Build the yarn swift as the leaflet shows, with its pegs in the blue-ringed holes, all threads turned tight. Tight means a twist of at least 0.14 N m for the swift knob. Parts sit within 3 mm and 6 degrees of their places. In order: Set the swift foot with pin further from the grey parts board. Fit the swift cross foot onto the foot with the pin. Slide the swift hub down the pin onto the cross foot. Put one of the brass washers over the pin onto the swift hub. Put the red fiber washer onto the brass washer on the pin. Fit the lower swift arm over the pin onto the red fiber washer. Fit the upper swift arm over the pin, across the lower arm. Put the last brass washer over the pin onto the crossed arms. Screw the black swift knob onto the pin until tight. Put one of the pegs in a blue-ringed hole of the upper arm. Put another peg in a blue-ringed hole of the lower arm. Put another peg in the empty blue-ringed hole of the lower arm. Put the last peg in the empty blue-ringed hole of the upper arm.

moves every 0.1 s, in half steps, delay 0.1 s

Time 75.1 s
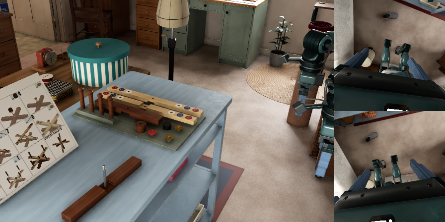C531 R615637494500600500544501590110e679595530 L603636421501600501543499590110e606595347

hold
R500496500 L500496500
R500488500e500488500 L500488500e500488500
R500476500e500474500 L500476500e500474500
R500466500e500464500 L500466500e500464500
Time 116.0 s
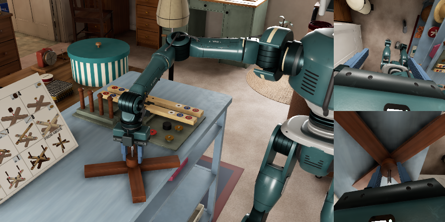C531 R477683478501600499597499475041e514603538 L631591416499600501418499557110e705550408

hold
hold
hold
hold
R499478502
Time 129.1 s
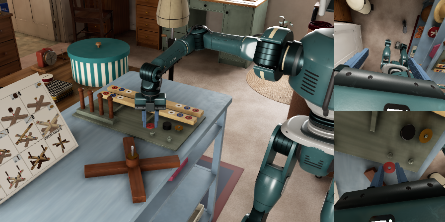C531 R489675520500600500600500501031e534608578 L631591416499600501418499557110e705550408

R467458405
R466460407
R468462412
R472470423e470472428
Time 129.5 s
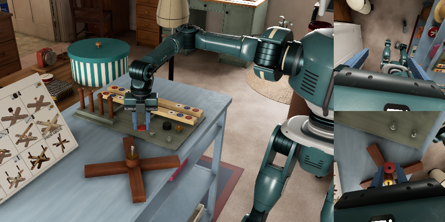C531 R482665500500600500600500501031e522603562 L631591416499600501418499557110e705550408

R480496446
R489518469
R496520489
hold
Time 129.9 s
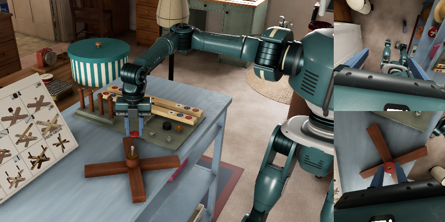C531 R478664487500600500600500501031e517599550 L631591416499600501418499557110e705550408

R500500500
hold
hold
R498502480
R496504459
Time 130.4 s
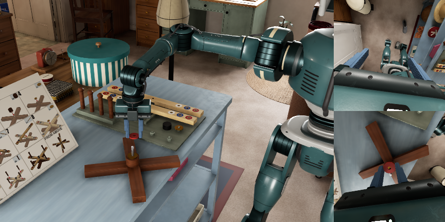C531 R478665487500600500600500501031e517599549 L631591416499600501418499557110e705550408

R497508457
R499514467
R499520482
R498522495
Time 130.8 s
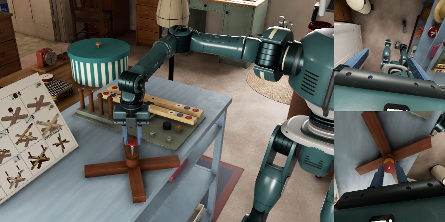C531 R477666479500600500600500501031e515599542 L631591416499600501418499557110e705550408

R499516502
hold
hold
hold
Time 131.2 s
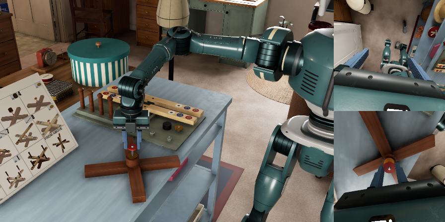C531 R477670478500600500600500501031e515599541 L631591416499600501418499557110e705550408

R500506500
R500512500
R500516500
R500514500
R500512500
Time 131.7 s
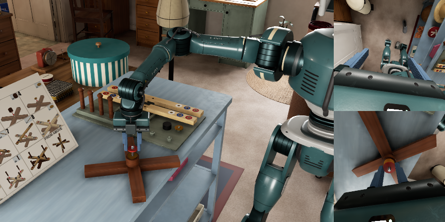C531 R477671478500600500600500501031e514600540 L631591416499600501418499557110e705550408

hold
hold
R500502500
R500494500
R499500497
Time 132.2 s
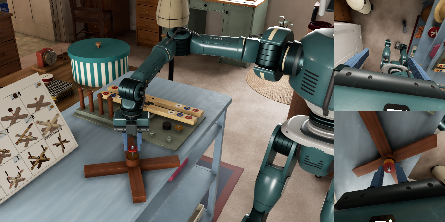C531 R477671478500600500600500501031e514600540 L631591416499600501418499557110e705550408

R501508498
R500510500
hold
hold
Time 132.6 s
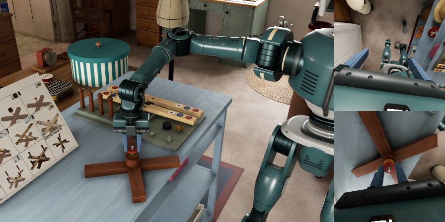C531 R477672478500600500600500501031e514600540 L631591416499600501418499557110e705550408

hold
R500510500
R500522500
R500526500
R500520500
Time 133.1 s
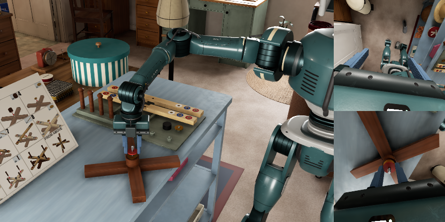C531 R477675478500600500600500501031e514601539 L631591416499600501418499557110e705550408

R500510500
R500502500500498500514
hold
hold
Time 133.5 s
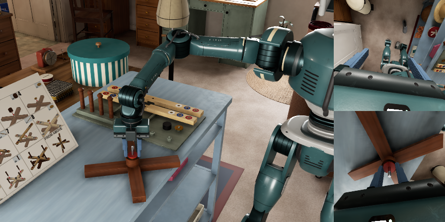C531 R477677478500600500600500501036e514602539 L631591416499600501418499557110e705550408

hold
hold
hold
R501476503
R501454513500498500508
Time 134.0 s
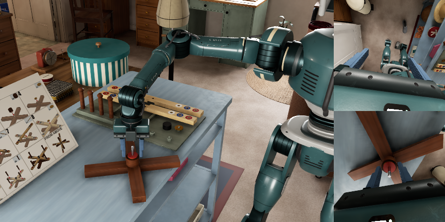C531 R477677478500600500600500502045e514602539 L631591416499600501418499557110e705550408

R497454547500488500500
R497468583500476500500
R497482603500468500500
R495492611501466498500
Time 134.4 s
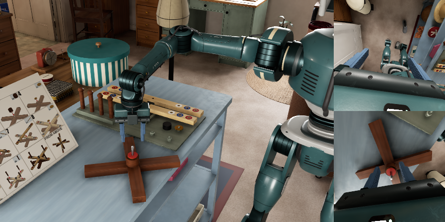C531 R477668491500600500599500514053e517601549 L631591416499600501418499557110e705550408

R495496611501466498500
R496496609500466500500
R497496612500466500500
R498496610500468500500
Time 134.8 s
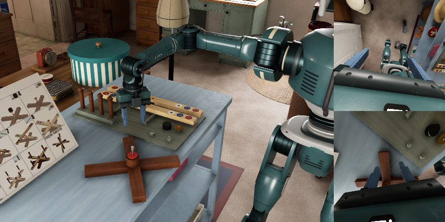C531 R476667515500600500592500539053e525604567 L631591416499600501418499557110e705550408

R498496610502468501500e547528553
R496496609502466501500
R496496609501466498500
R496496614503466499500
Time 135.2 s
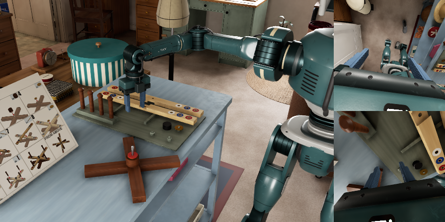C531 R475666539500600499579500561053e536610580 L631591416499600501418499557110e705550408

R496496609502466501500
R496496609500466500500e535510526
R497496608500466500500e526508520
R498498601502468501500e521504516
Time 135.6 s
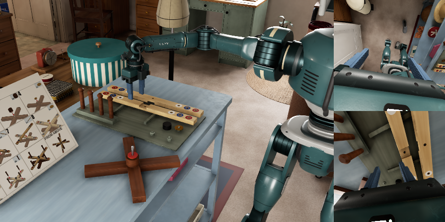C531 R475665564500600499562500579053e544612587 L631591416499600501418499557110e705550408

R498508575502478501500e516506509
R498516545500486500500
R498512521
hold
